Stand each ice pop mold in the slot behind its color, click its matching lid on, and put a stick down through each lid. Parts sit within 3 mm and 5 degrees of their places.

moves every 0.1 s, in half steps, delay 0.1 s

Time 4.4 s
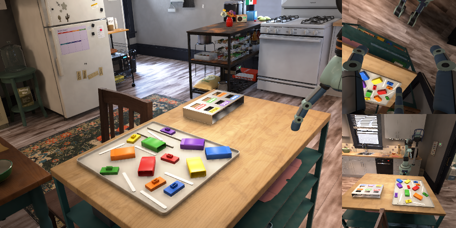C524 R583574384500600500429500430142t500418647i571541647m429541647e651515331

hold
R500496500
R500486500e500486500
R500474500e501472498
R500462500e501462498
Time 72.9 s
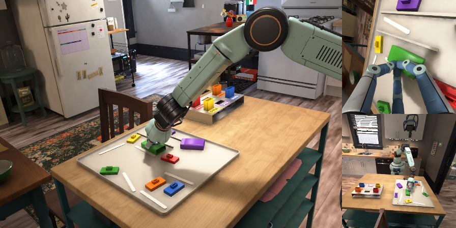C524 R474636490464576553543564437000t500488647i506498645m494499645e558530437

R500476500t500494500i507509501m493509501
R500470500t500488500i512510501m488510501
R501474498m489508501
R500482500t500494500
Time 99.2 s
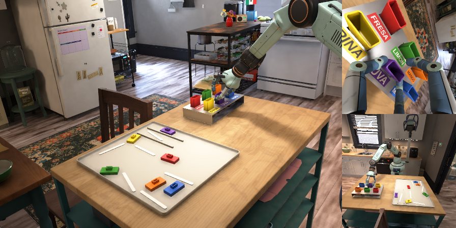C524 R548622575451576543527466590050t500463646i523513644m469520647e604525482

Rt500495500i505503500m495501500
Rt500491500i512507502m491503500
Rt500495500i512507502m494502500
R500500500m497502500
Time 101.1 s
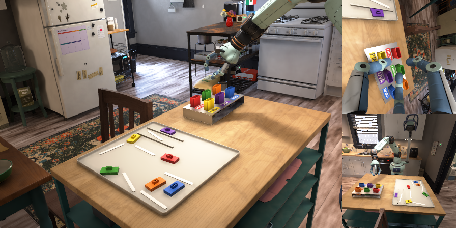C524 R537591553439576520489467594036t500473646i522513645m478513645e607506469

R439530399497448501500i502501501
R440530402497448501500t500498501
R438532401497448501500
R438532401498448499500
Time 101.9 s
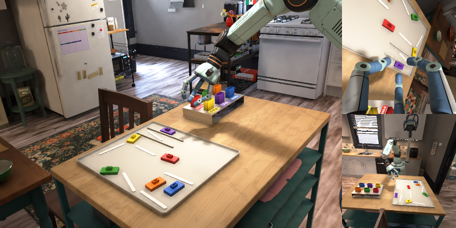C524 R511603509442576471427468561040t500472646i524514646m475514646e592513466

R440534402497456501500
R442540405499460502500
R446558410500464500500
R452570423500470500500
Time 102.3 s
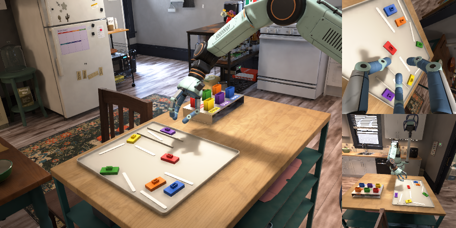C524 R499611486455576453411468534040t500472646i524514646m475514646e580521463

R465572445500478500500
R481562470499488502500
R492542486
R497524494500498500500
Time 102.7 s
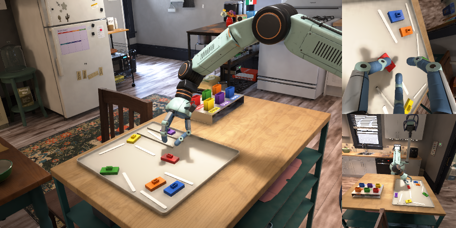C524 R491626474464576446407468518040t500472646i524514646m475514646e571532461

hold
hold
hold
R499520497502500501500
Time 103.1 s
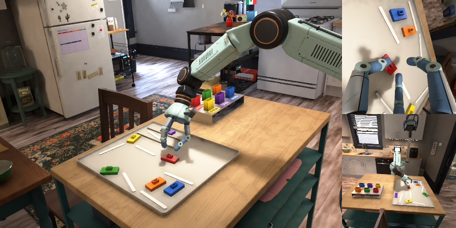C524 R491629473464576445407468517040t500472646i524514646m475514646e570535462

R497540494504500500500
R497548494
R499538497
R500522500
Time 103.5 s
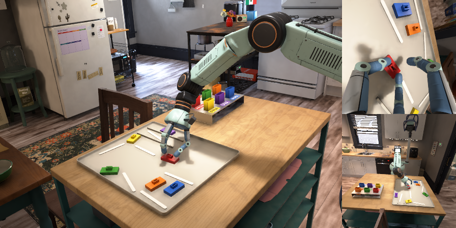C524 R490635472464577447407468516040t500472646i524514646m475514646e568538462

Rt500502501i496498500m503497500
R497514501m506495501
Rt500501502m502498501
Rt500500502i496498500m496500501
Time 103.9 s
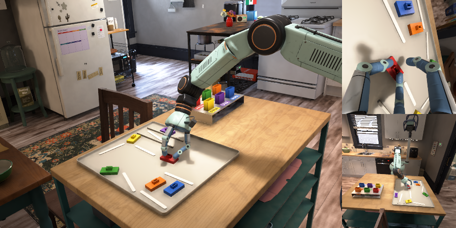C524 R490637472464577447407468517031t500479644i522513646m480514646e568539462

Rt500500502i497498500
Rt500501502i496498501
Rt500497501i499499499m501496500
Rt500499500i495497497m505494498
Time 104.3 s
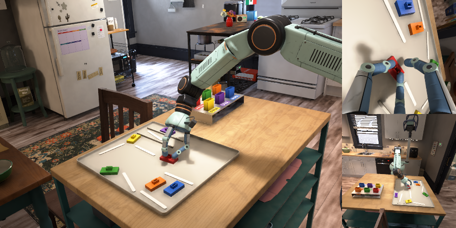C524 R491637472464577447407468516026t500483645i518511646m481515645e568539462

R500506500t500499499i494496496m506493498
R500496500t500501500i494497497m506493498
R500482500
R500466500i500500501m503496499
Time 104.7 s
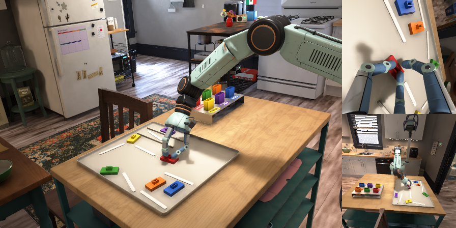C524 R490637472464577447407468517018t500483644i513507643m484512645e568539462

R500458500t500501500i503501502m499498501
R500462500m498499501
R500472500t500502500m500498500
R500482500
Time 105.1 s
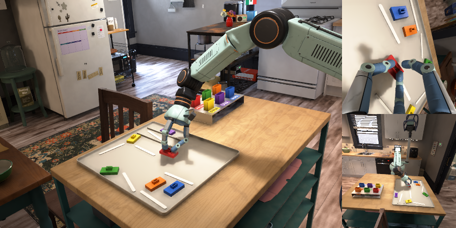C524 R490629472464577447407468517020t500482645i514508644m483511646e570534461

R500490500m502498499
Ri499500500m503498499
R500500500
Rt500502499
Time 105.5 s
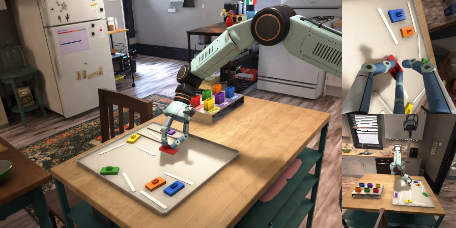C524 R490627472464577447407468516020t500482646i514508645m483511646e570532460

hold
R501498505
R510484531500508500500
R520470561500518500500
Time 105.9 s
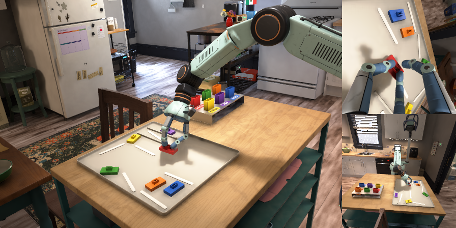C524 R490627472464577447407468516019t500482646i513508645m484512646e570532460

R529468584499530502500
R534474599499542502500
R537478607499552502500
R537478607499558502500
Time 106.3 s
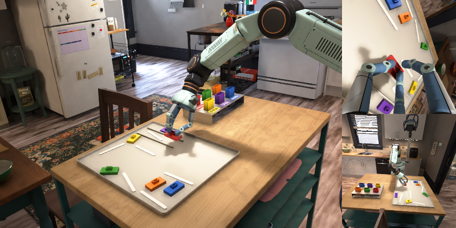C524 R496621489453576455413467536019t500482645i513508645m484512646e577528465

R536480605499560502500t500503499i499499500m502497499
R536480605502564501500t500504499i498499500m503497499
R535480602500566500500t500505498i497498499m504496498
R533480601499566502500m505495498
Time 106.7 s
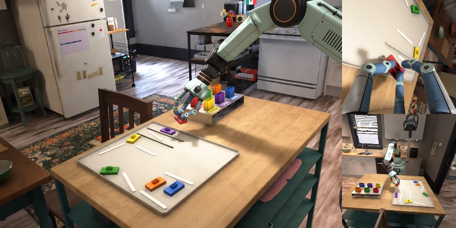C524 R503616513437575480438467571019t500483645i513507645m483512646e587521469

R532480603501568503500i498498498m506495497
R531480602500566500500i499499500
R533478605500562500500m504495498
R531480604501558503500
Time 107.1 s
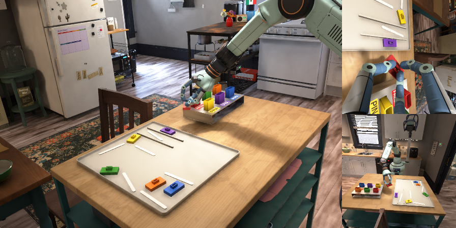C524 R510612537435575512480468592016t500484645i510506643m485512646e592517470

R530484606501554503500t500503499i500501500
R529488601500544500500i501501501m502495499
R523502579500530500500t500501500i502502501m501496499
R515516553503518499500i503502501m500497500
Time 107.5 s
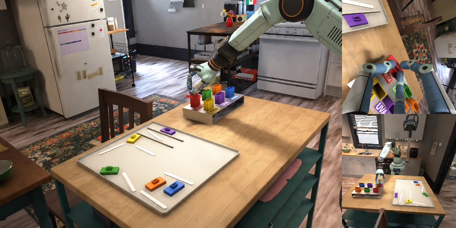C524 R518608560443574536517468593016t500483645i510506644m484512646e593520473

R507516527503508499500t500501500i503502501
R504508514500504500500t500501500i503501501m500498500
R501504505500502500500t500501500i502501501
Rt500500499
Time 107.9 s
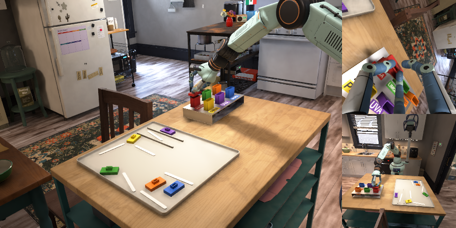C524 R520611568446574541525468591020t500482646i513508645m483511647e593525476

Rt500500499
Ri501501500m501499499
Rt500502500i500500499m502499499
Rt500504499i498499499m504498498
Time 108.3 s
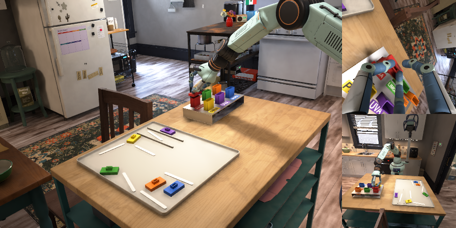C524 R520611568447574541525468591021t500481646i515509646m482511647e593525476

hold
hold
R500506500504502500500
R500514500506506501500
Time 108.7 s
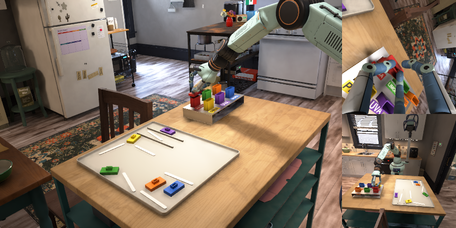C524 R520611568447574541525468591019t500483646i513508645m484512646e593525476

R500514500
R500512500
R500510500
R501512498t500502499m502497499
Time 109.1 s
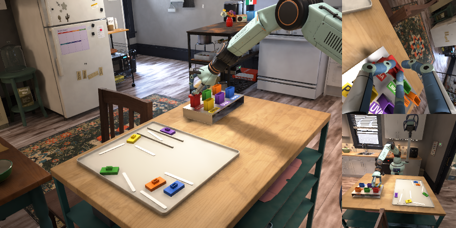C524 R520613568447572545528465590019t500483646i513508645m484512646e592526476

R501516498i501500500
R500518500m501497499
R502520501t500501500
R502526501t500501500i499500500m503496499
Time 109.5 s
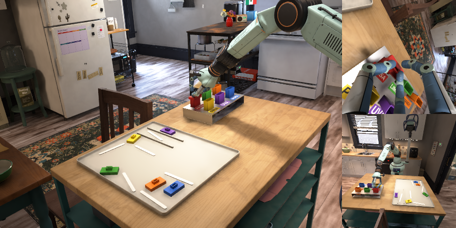C524 R520616568447572545528465589018t500484645i513508645m484513646e592527477

R502532501t500501500i498499500m503494499
R501534503i497498499m505492498
R501534503t500500501i497498499
R501530505i497498498m504490497
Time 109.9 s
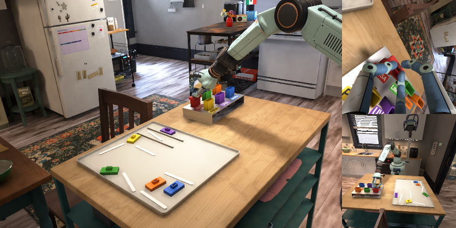C524 R520617568447571545528465589016t500487643i512507645m486516646e592527477

R501520505
R501508505t500499501i500500499m504494498
R501498505i501501501m501498500
R501492505t500500499i502501501m500502500
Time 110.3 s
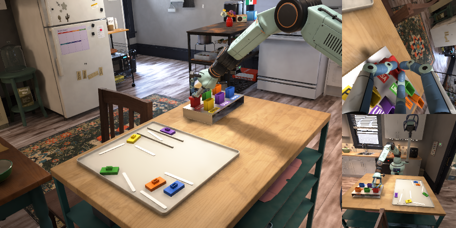C524 R520616568447572545528465589014t500487644i509505643m486515646e592527477

R501488503t500498499i504502501m498503500
R500488500t500496499i505503500m496503499
R500490500t500489502i511507502m491501500
R500492500t500489503i511506502m493498501
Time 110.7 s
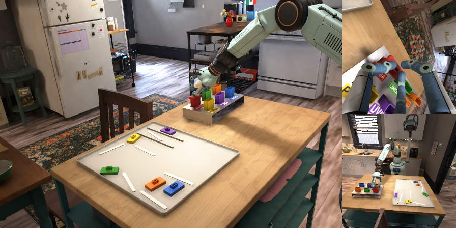C524 R520614568447572545528465590020t500485643i513507644m484518646e592526476

R500492500t500491503i509505502m494497501
R500492500
R500492500t500497501
R500492500m499499500
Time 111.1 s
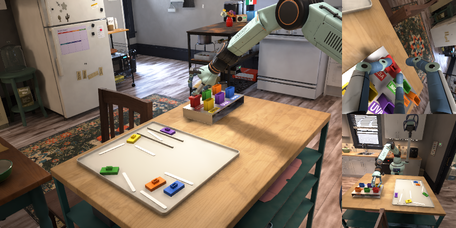C524 R520613568447572545528465590038t500473646i523513646m476515647e592525476

R500494500
R500496500
R500498500
R500498500
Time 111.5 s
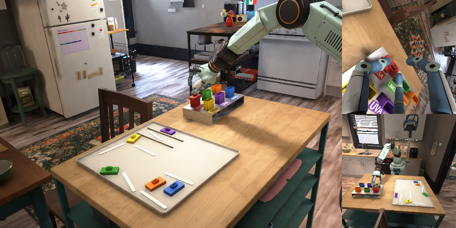C524 R520611568447572544528465590040t500472647i524514646m475514647e593524476

hold
hold
hold
R495476465
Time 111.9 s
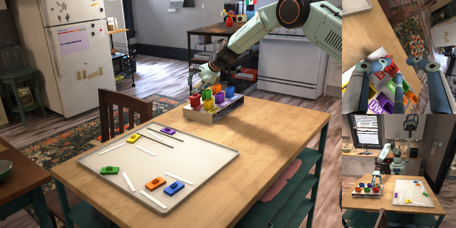C524 R520611568447572545528465590040t500472647i524514646m475514647e593524475

R489454424497504501500
R481462387495506501500
R476494367491506499500
R473514361491508499500
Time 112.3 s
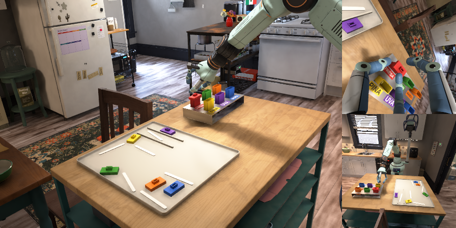C524 R517604550448573544531468589040t500472647i524514646m475514647e593513466

R474520359491510499500
R475522365494510499500
R476524367497510498500
R477524373498508499500
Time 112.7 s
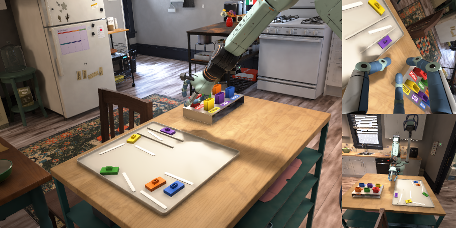C524 R511608520451575545538472588040t500472647i524514646m475514647e589503452

R478522376500506500500
R477522377502506501500
R478520380503506502500
R477520377504504500500
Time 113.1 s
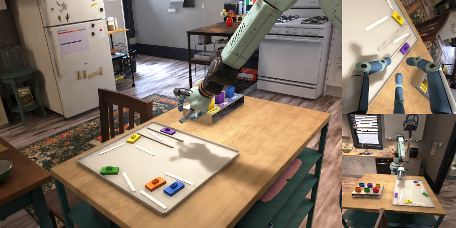C524 R507613493454574548542471586040t500472647i524514646m475514647e585499440

R478520380506502501500
R478522380506500501500
R477520377506496501500
R477520377507494504500
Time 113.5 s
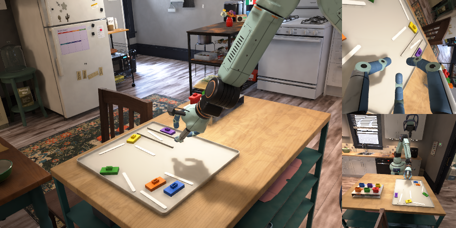C524 R502617467453572552544467584040t500472647i524514646m475514647e579500427

R478522380507494504500
R478524380505492503500
R478528387506490501500
R484536414504492500500
